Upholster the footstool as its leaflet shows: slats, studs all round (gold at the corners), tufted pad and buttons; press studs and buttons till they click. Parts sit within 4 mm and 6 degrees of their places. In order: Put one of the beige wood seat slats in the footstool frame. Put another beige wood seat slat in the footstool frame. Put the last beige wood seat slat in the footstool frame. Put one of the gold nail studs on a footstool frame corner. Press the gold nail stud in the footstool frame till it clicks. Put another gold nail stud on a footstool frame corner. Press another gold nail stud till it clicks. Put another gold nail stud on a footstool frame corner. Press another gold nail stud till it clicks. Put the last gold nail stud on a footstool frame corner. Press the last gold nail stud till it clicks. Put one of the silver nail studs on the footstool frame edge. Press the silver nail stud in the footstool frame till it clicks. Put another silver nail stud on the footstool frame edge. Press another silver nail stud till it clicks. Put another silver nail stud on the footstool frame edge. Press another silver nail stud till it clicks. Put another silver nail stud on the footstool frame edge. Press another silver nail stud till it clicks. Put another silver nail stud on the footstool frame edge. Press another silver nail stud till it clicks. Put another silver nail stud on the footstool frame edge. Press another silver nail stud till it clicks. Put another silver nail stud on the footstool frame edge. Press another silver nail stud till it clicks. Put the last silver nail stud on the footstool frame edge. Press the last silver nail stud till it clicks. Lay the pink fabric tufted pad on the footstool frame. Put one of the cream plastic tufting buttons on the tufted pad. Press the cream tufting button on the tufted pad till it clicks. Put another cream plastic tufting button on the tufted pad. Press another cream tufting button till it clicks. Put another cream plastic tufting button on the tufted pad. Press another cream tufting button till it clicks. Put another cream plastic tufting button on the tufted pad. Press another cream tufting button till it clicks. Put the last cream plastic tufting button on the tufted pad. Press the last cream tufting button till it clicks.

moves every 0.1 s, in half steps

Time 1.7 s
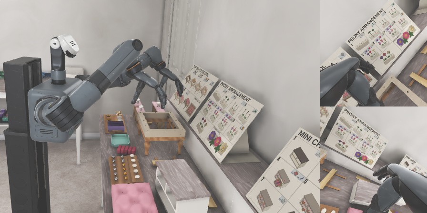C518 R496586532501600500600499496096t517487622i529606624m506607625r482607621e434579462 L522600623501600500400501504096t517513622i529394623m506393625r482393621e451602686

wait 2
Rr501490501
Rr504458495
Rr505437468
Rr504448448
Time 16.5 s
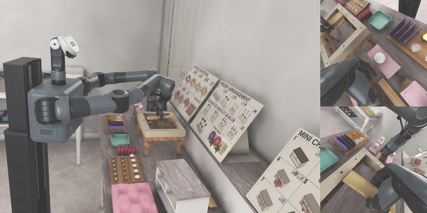C518 R514642643509599490480512597031t517522623i526569625m506569625r486543556e464597555 L495652717496586550488450586044t517484624i526423625m506423625r487460567e412611704

R501518497503502501500e507500492
R499516498e504494491
R497508499e502496492
R493506499e503492494
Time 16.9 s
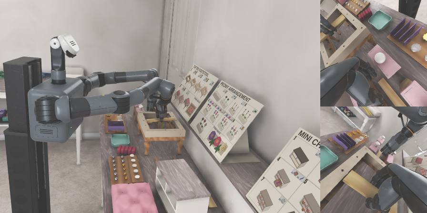C518 R514645643509599491481511598031t517522623i526569625m506569625r486543556e464597553 L496652717496586550487450586044t517484624i526423625m506423625r487460567e412610704

Rt503514497e501490497
R502504499499500503500
R503510501499500507500
R501516502498500510500e484504533
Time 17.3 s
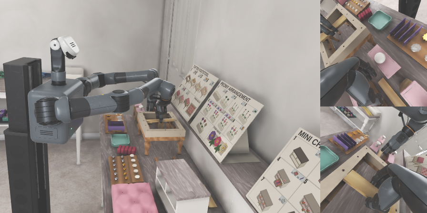C518 R513647643506599490481511598031t518522623i526569625m506569624r486543556e463596555 L495652717496586550488450586044t517484624i526423625m506423625r487460567e412611704

R500512500e489498526
R500506500499500503500e493500513
hold
Rt500514497
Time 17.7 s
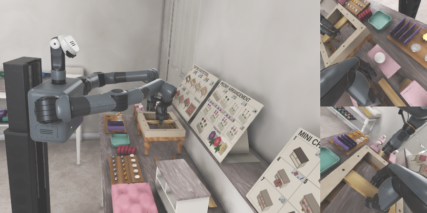C518 R513649643503599490480511597031t518522623i526569625m506569624r486543556e462597559 L496651717497586550487450586044t517484624i526423625m506423625r487460567e412610704

hold
hold
R500486500
R498476501
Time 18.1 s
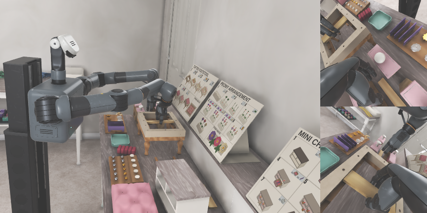C518 R513648644503599490480511597031t517522623i526569625m506569624r486543556e462596559 L495652717496586550488450586044t517484624i526423625m506423625r487460567e412611704

R498480501
R500492500
hold
hold
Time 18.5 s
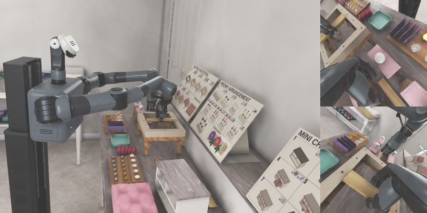C518 R513645644503599490480511597031t517522623i526569625m506569624r486543556e461595559 L495652717496586550488450586044t517484624i526423625m506423625r487460567e412611704

hold
hold
R499498498515498499500e526498455
R500496496530498500500
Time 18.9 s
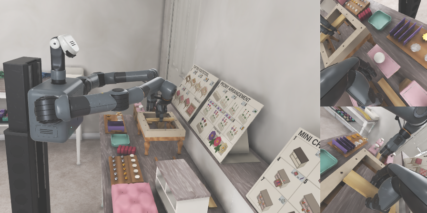C518 R513645644504600497479504598031t517522623i526569625m506569624r486543556e463595556 L495652718496587550487450586044t517484624i526423625m506423625r487460567e412611704

R502494490538498503500
R500492491538498503500
R500498496523498501500
R498506501
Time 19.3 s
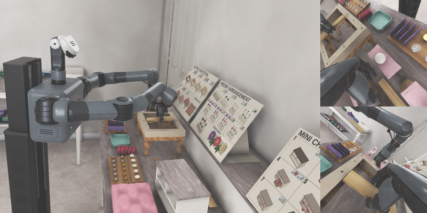C518 R514644643502599517478484596031t517522623i526569625m506569624r486543556e469600541 L496652717496586550488450586044t517484624i526423625m506423625r487460567e412611704

R496508502e502500499
R495508498e502498495
R498504496e501496497
R499506498499500503500
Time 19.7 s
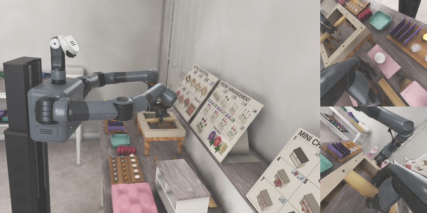C518 R513646643502599517478484596031t517522623i526569625m506569624r486543556e469600540 L496652717496586550488450586044t517484624i526423625m506423625r487460567e412611704

R501510502499500507500
R501516502498500510500
R501516502498500508500
R502514499498500505500
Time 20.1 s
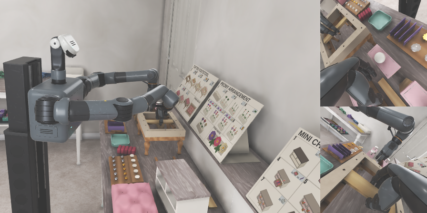C518 R513649644496599516479484596031t517522623i526569625m506569624r486543556e468601544 L496652717496586550488450586044t517484624i526423625m506423625r487460567e412610704

R501510497
R502504495
R501504497492500498500t503514498
R500508500485500497500
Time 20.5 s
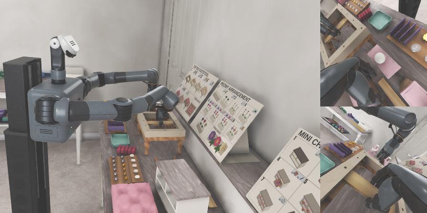C518 R513651643496599512479487597031t517521624i526569625m506569624r486543556e468602545 L496652717496586550488450586044t517484624i526423625m506423625r487460567e412610704

R497506504485500497500
R499504503489500497500
hold
hold
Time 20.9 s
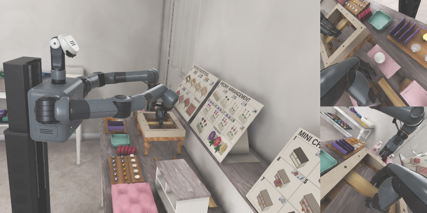C518 R513651643498600506479494598031t518521624i526569625m506569624r486543556e466600549 L495652717496586550488450586044t517484624i526423625m506423625r487460567e412610704

hold
hold
L494512501499496503500
L492526502498494505500
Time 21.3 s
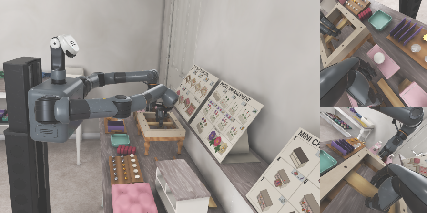C518 R513651643498600506479494598031t518522624i526569625m506569624r486543556e466600549 L495654717494587550487450586044t517484624i526423625m506423625r487460567e412611704

L494540501499496503500
L498548501
Rt501514497 L500552500
L500552500
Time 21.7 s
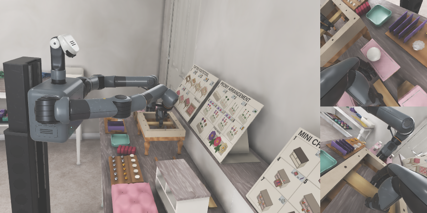C518 R513651643498600506479494598031t517522624i526569625m506569624r486543556e466600549 L494664718493587549486450586044t517484624i526423625m506423625r487460567e411615703

L499552498
L499550498
L498552501
L499546507
